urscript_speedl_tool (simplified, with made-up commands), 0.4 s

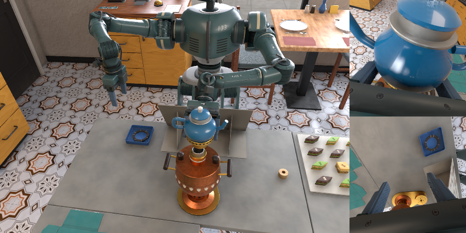R -259 648 904, 0 100 1, 31 -1 95, 74. L 50 658 676, -17 42 -89, -98 0 19, 94. Base. Camera 1024, -4 64 76, 100 5 0

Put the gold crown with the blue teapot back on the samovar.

right: speedl(in_tool([0.000, 0.000, 0.000, 0.00, 0.00, 0.00]), a=5)
right: rq_move(82)
left: speedl(in_tool([-0.043, 0.011, 0.012, 0.00, 0.00, 0.00]), a=5)
left: rq_move(74)
set_base([0.000, 0.000, 0.000])
